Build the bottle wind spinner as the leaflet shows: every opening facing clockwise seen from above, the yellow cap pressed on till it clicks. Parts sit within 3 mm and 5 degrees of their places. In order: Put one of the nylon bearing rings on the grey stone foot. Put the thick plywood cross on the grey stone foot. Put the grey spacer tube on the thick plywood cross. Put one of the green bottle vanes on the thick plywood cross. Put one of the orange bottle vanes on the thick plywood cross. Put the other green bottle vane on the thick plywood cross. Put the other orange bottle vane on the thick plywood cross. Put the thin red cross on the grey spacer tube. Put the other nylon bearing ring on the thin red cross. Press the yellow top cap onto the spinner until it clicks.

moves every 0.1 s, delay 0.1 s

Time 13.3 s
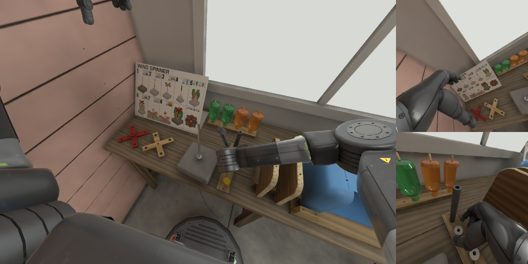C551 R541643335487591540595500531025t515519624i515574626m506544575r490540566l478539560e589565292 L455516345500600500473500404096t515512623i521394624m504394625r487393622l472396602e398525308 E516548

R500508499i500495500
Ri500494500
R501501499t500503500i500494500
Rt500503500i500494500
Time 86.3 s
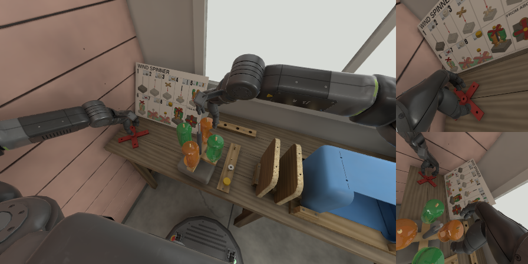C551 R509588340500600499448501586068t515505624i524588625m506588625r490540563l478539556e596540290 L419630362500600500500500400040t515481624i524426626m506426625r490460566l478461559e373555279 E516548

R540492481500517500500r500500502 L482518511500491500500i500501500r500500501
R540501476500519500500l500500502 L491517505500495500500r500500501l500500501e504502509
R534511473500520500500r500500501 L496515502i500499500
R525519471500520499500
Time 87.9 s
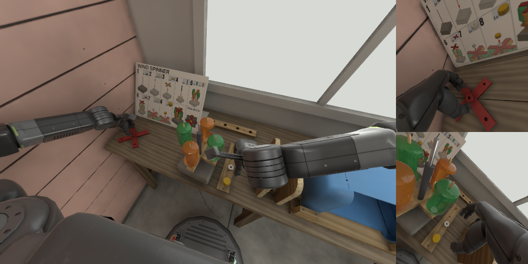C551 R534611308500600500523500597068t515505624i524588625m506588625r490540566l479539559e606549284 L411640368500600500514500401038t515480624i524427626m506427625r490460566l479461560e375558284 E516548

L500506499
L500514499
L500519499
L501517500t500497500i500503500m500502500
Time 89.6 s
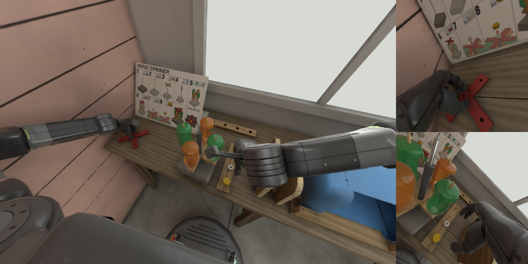C551 R533610308500600500523500597068t515505624i524588625m506588625r490540566l479539559e606548284 L410648368500600500514500401018t515471624i524438626m506438625r490460564l479461558e376560286 E516548

L506472497501502501500r500500497l501500498
L515465492501505501500i497512496r500500497l500500498
L526461488500508500500m500509496r500500497l500500498
L533458485500510500500
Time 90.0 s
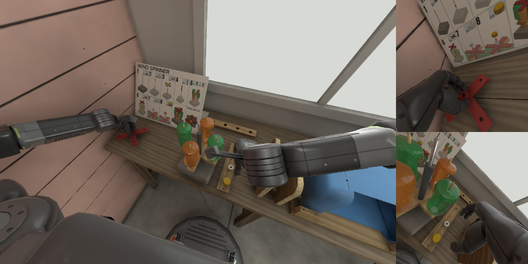C551 R534610308500600500523500597068t515505624i524588625m506588625r490540566l479539559e606548283 L413640367499600501511501401017t515469624i524437626m505438625r490460561l479460555e375558283 E516548

L537456483500511500500r500499497l500499498
L538455482500512500500
L539455482499512500500
L539455482499512500500r500499499l500499499
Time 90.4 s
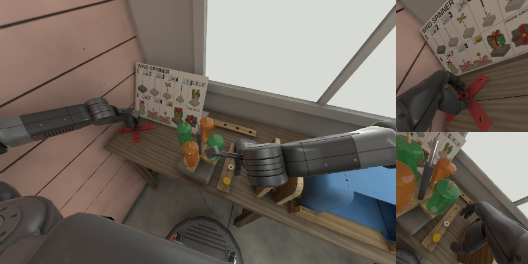C551 R534610308500600500523500597068t515505624i524588625m506588625r490540566l479539559e606548284 L426623361500600501497501400017t515470624i524437626m506438625r490460558l479460553e373555280 E516548

L539455482500512500500
L538456482500512500500
L538456482499512500500r499499499l500499499
L539455482499512500500
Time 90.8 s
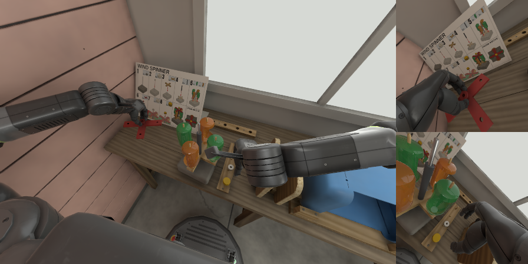C551 R533610308500600500523500597068t515505624i524588625m506588625r490540566l479539559e606548284 L441606354499600501481501402017t515470624i524437626m506438625r490459557l478459552e373553282 E516548

L539455482500512500500e510494520
L539456482500512500500e511491522
L539458481500512500500
L541459480499512500500
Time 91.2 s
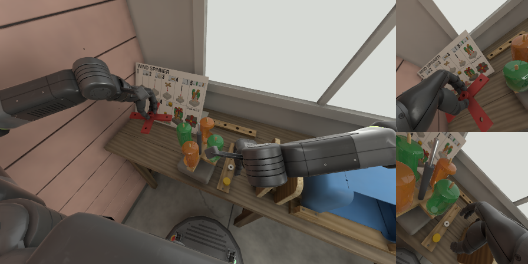C551 R533611308500600500523500597068t515505624i524588625m506588625r490540566l479539559e606548284 L456589347499600501465501406017t515470624i524437626m506438625r490458556l478458551e377551289 E516548

L545462479499513499500
L547467479500513500500
L550475477500513500500
L552484475500512500500
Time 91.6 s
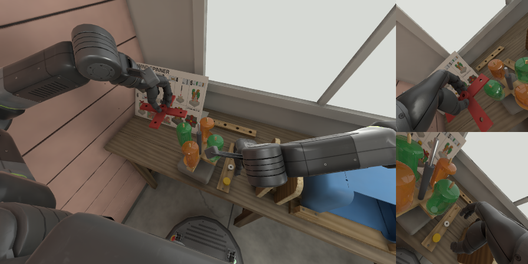C551 R533610308500600500523500597068t515505624i524588625m506588625r490540566l479539559e606548284 L473574339500600501449501414017t515470624i524437626m506438625r490458556l478458551e386547301 E516548

L553493475500512500500e539489533
L551500475500511500500e539492530
L541506480500509499500e533497522
L527512486500506499500e521501513
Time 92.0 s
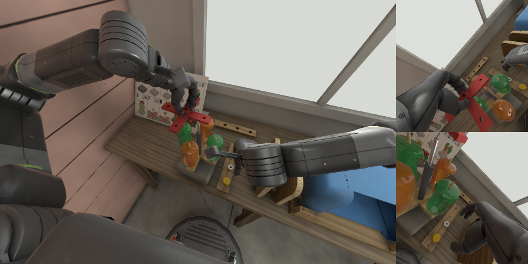C551 R533610308500600500523500597068t515505624i524588625m506588625r490540566l479539559e606548284 L493571330499600501436500423017t515470624i524437626m506438625r490458556l478458551e401543315 E516548

L513512493e510504506
hold
hold
hold
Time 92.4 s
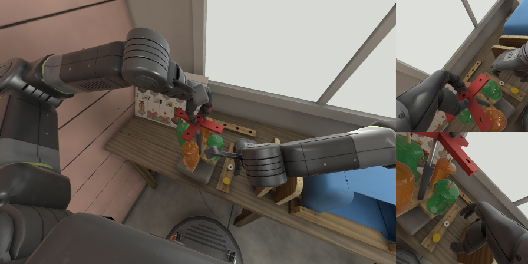C551 R533611308500600500523500597068t515505624i524588625m506588625r490540566l479539559e606548284 L500575327500600501432501427017t515470624i524437626m506438625r490458556l478458551e407544319 E516548

hold
L500500499499500499500
L500501499498501499500
L500502498498501498500
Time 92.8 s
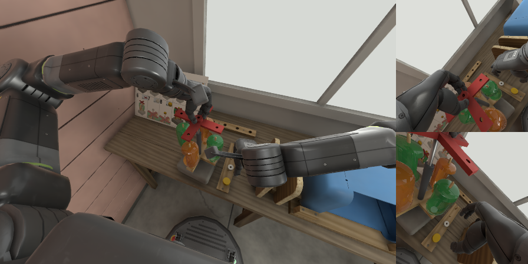C551 R533611308500600500523500597068t515505624i524588625m506588625r490540566l479539559e606548284 L500575327501600500432501427017t515470624i524437626m506438625r490458556l478458551e406544318 E516548

L500503498
L500505498
L500505499
hold
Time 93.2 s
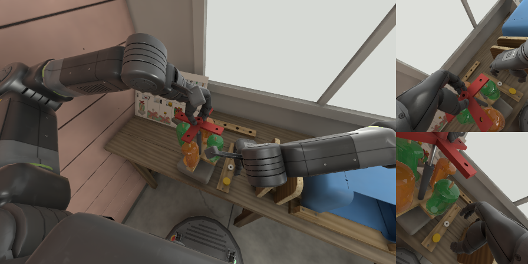C551 R533611308500600500523500597068t515505624i524588625m506588625r490540566l479539559e606548284 L500577326502600499431501427017t515470624i524437626m506438625r490458556l478458551e405546318 E516548

hold
hold
L501507499500499500500
L501514498
L501517498
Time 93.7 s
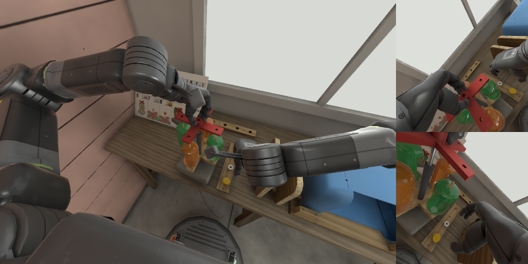C551 R533611308500600500523500597068t515505624i524588625m506588625r490540566l479539559e606548284 L500578327502600499432501427017t515470624i524437626m506438625r490458556l478458551e405547318 E516548

L500514499
L500511499
L500509498
L500509499
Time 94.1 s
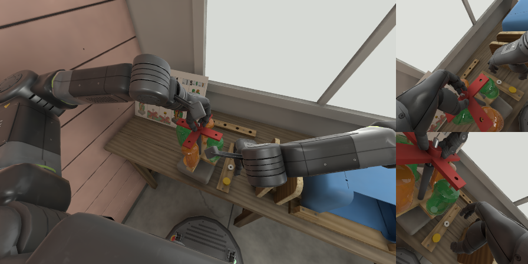C551 R533611308500600500523500597068t515505624i524588625m506588625r490540566l479539559e606548284 L500585326502600498432500427017t515470624i524437626m506438625r490458556l478458551e404550318 E516548

L500509499
L501505499
hold
hold
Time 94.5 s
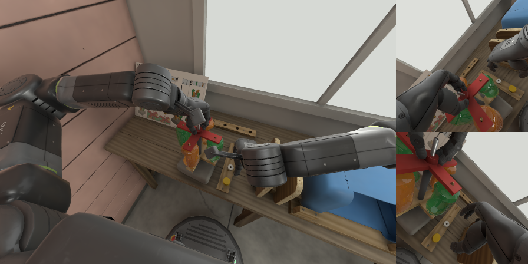C551 R533611308500600500523500597068t515505624i524588625m506588625r490540566l479539559e606548284 L500588326502600498432501427017t515470624i524437626m506438625r490458556l478458551e404552317 E516548

L500499499
hold
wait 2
R501510505500498499500t500503500i500496500m500497500 Lt502485495i499510497m500506498r500499500
R502522511500495497500t500509500i500491500m500492500 Lt501495499i500503499m500502499
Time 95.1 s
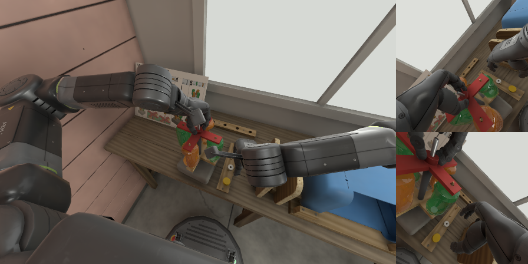C551 R533611308500600500522500597068t515505624i524588625m506588625r490540566l479539559e606548284 L500588326502600499432501427017t515470624i524437626m506438625r490458556l478458551e404552317 E516548

R504537518499491494500t500512500i500487500m500488500 L500498499t500501500i500499500m500499500r500501500
R504544523500489493500t500512500i500488500m500488500 L500497499t500501500i499498500m500499500r500501500
R504547522500489493500t500511500i500495500m500490500 Lt500501500i499498500m500498500
R503541517500491494500t500503500i500495500m500495500 L501496499t500502500i500498500m500498500
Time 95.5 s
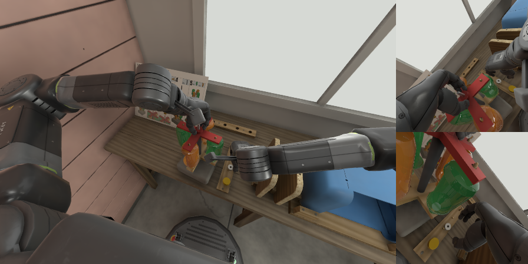C551 R535626316508600499511500599043t515517624i524574625m506575625r490540566l479539559e605554284 L500588326502600499432501427021t515472624i524435626m506437625r490458556l478458551e404552317 E516548

R502533510500494497500t500502500m500497500 L501488499t500505500i500494500m500494500r500500501l500501501
R501524504501497499500t500499500i499500500 L499480500t500507500i500493500m500492500r500502503
R501513500t500505499i499499500m500497499r500500499l500500499 L491477506500498500500r500501506l500501504
Rt500502500i500499500m500499500r499500500l500500501 L480481513500497501500r500501504l501502506
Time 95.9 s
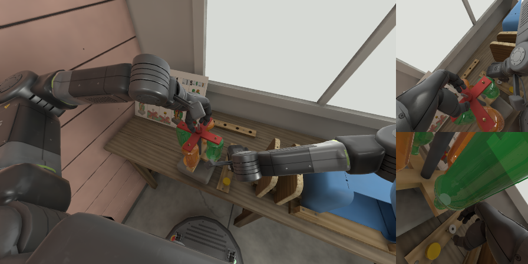C551 R536638320512599500503500600037t515520624i524572625m506571625r490540566l479539559e602560285 L499583327503600499432501427033t515477624i524429626m506430625r490460558l478459552e404550317 E516548

Rt500503500m500499500r499500500l500500501 L469493522500495501500r500500503e473498481
Rt500507499i500496499m500497499r500500498l500500499 L461506527500494501500r500500502l500500503e468503475
Rt499500500i500500501m500501500r501500500l501500500 L457515530500494501500r500500502l500500502e465509471
Rt500499500i500501500l501500500 L457519531501494501500r500500502e469509471
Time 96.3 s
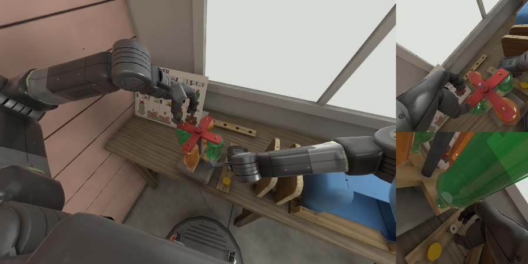C551 R536639320512599500504500600029t515526624i524569625m506569625r490540565l479539559e602561285 L487582336502600498437500422036t515479624i524427626m506428625r490460562l478460557e395549311 E516548

Rr500500501l500500501 L459519530501494501500r500500502l501501502
L459520530501493501500r500500502
L460519528501494501500r500500502
L462518527501494501500
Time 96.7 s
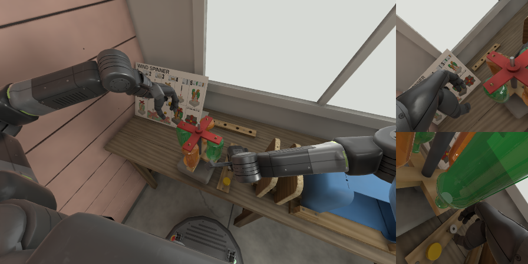C551 R536639320512599500504500600033t515523624i524571625m506571625r490540566l479539560e603561285 L470590348501600499444500417036t515479624i524427626m506428625r490460565l479461559e385552300 E516548

L470515522501495501500
L479510515
L490504507
L496501502500499500500
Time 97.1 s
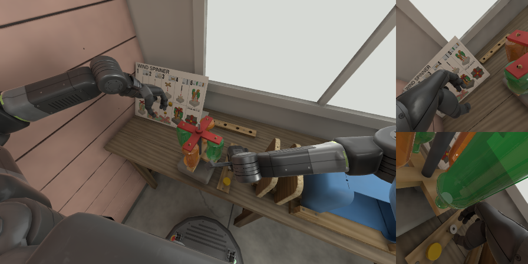C551 R536639320512599500504500600033t515523624i524571625m506571625r490540566l478539560e603561285 L459595356500600500449500414036t515479624i524427626m506428625r490460566l479461560e381554294 E516548

hold
hold
R500506499
R500514499
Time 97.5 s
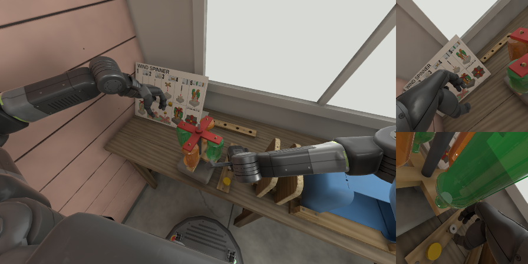C551 R536639320512599500504499600033t515523624i524571625m506571625r490540566l478539560e603561285 L458596357500600500449500414036t515479624i524427626m506428625r490460566l479461560e380554294 E516548

R501518499
R501517500t500502500i500498500m500498500
R501513499t500505500i500496500m500496500
R501508499m500496500
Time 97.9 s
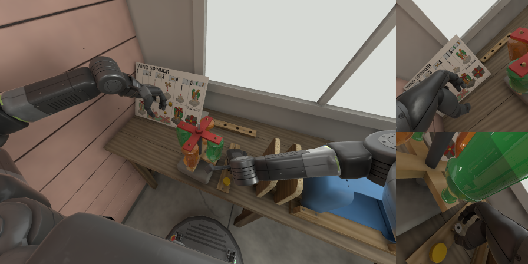C551 R536646320512599500504500600032t515524624i524570625m506570625r490540566l478539560e602565285 L458596357500600500449500414036t515479624i524427626m506428625r490460566l479461560e380554293 E516548

R500502499500500500500t500504500i500496500m500496500
R500500499t500503500i500496500m500496500
Rt500503500i500496500m500496500
Rt500503500i500496500m500495500
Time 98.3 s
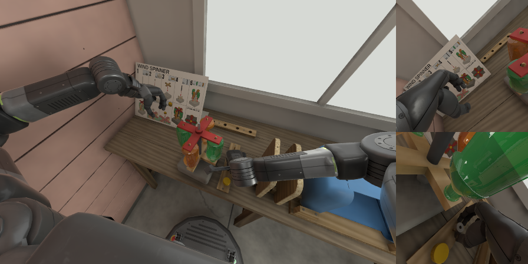C551 R536647320512599500504500600022t515529624i524566625m506565625r490540566l478539560e601566285 L458596357500600500449500414036t515479624i524427626m506428625r490460566l479461560e380554294 E516548

Rt500499500i500495500m500498500
Rt500502499i500499499
Rt500510497i499497498m500497498r500500498l501500498
Rt501517495i499495498m500494497r500500497
Rt501517495i499493498m500493497l501500497
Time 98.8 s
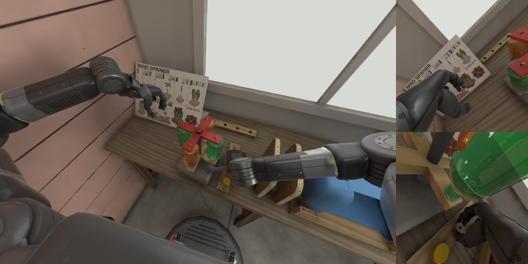C551 R536647320512599500504500600019t515530624i524564625m506563625r490540565l479539559e601566285 L458596357500600500449500414036t515479624i524427626m506428625r490460566l479461560e380554293 E516548

R501494499i499492498r500500497l501500497
R501485499t501514496m500492497r500500497
R500474500l500500498
R499466500r500500497l500500498
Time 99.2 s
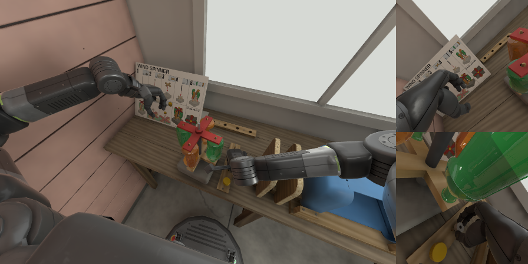C551 R536643320512599500504500600018t515531624i524564625m506563625r490540561l479539556e602565285 L458596357500600500449500414036t515479624i524427626m506428625r490460566l479461560e380554293 E516548

R497458500
R497450500t502515496r500501497l500501498
R496444500
R496442500
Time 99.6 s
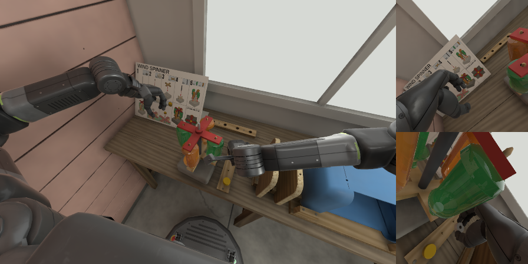C551 R535626320512599500504500600018t515531624i524564625m507563625r490540558l479540553e603556286 L458596357500600500449500414036t515479624i524427626m506428625r490460566l479461560e380554293 E516548

R495442500r500501498l500501498
R494443500
R492442500
R488443501r499502499l500501499
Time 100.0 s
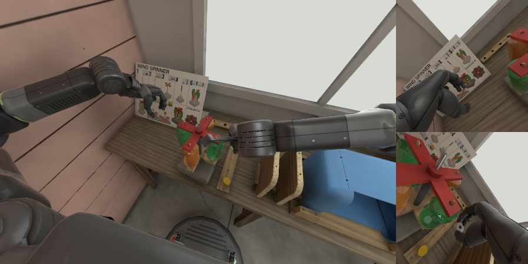C551 R532604320512599500504500600018t516531624i524564625m507563625r490541556l478541551e603542285 L458596357500600500449500414036t515479624i524427626m506428625r490460566l479461560e380554293 E516548

R482446503
R475450504
R466457506
R457468507
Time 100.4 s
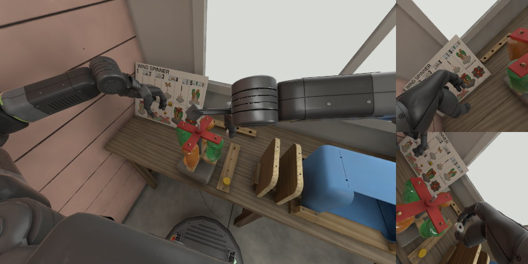C551 R524583322512599500504500600018t516531624i524564625m507563625r490543556l478542551e598529286 L458596357500600500449500414036t515479624i524427626m506428625r490460566l479461560e380554294 E516548

R452477508
R451483508
R459492506
R473502503
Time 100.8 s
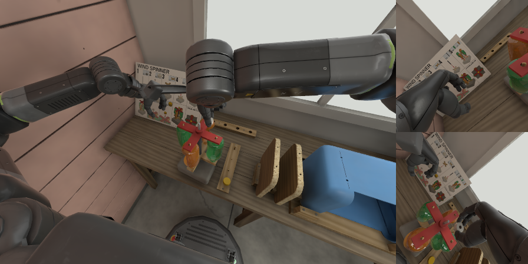C551 R506575325512599499504500600018t516531624i524564625m507563625r490543556l478542551e581523292 L459596357500600500449500414036t515479624i524427626m506428625r490460566l479461560e380554293 E516548

R489507501
R498505500
hold
hold
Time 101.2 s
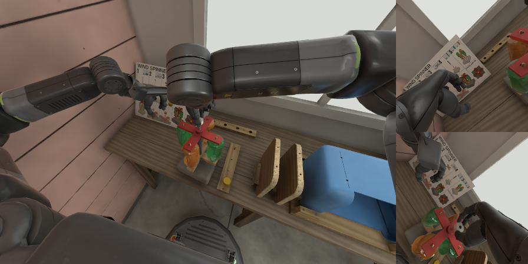C551 R501577326512599500504500600018t516531624i524564625m507563625r490543556l478542551e573523294 L459596357500600500449500414036t515479624i524427626m506428625r490460566l479461560e380554294 E516548

hold
hold
hold
R501501499499500501500
R501503499499500502500
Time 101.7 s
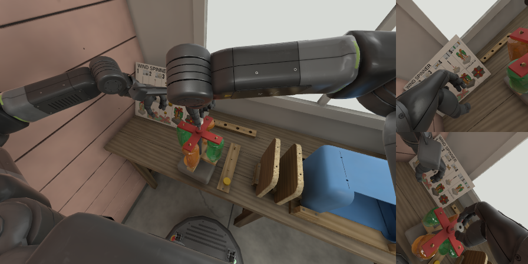C551 R501577326512599500504500600018t516531624i524564625m507563625r490543556l478542551e573523294 L459596357500600500449500414036t515479624i524427626m506428625r490460566l479461560e380554294 E516548

R501505500
R501506499
R501504499
hold
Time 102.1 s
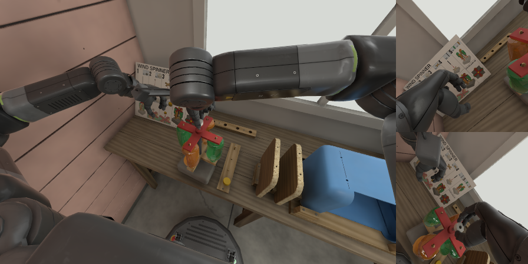C551 R501579326510599499504501600018t516531624i524564625m507563625r490543556l478542551e574525294 L459596357500600500449500414036t515479624i524427626m506428625r490460566l479461560e380554294 E516548

hold
R501503499
R501507499
R501509498
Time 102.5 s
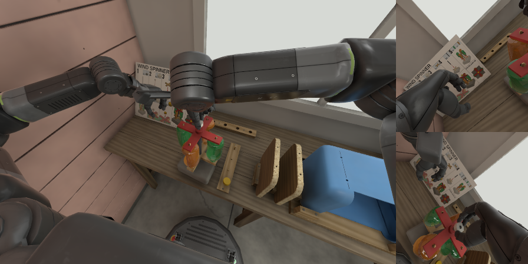C551 R501580326511599499504501600018t516531624i524564625m507563625r490543556l478542551e574525294 L459596357500600500449500414036t515479624i524427626m506428625r490460566l479461560e380554294 E516548

R501508498
R501508499500500501500
R501507499
R501504499
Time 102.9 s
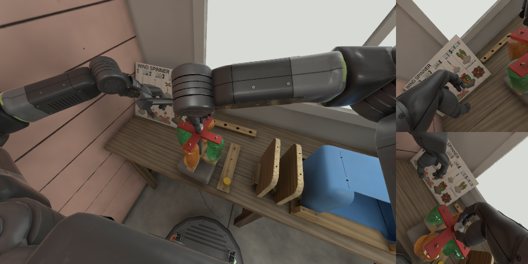C551 R501584326510599499504501600018t516531624i524564625m507563625r490543556l478542551e574527295 L459596357500600500449500414036t515479624i524427626m506428625r490460566l479461560e380554294 E516548

hold
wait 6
R501498498t500508498i499497499m500496499
Rt500499500i500499500m500499500
R501497498i500501500m500501500
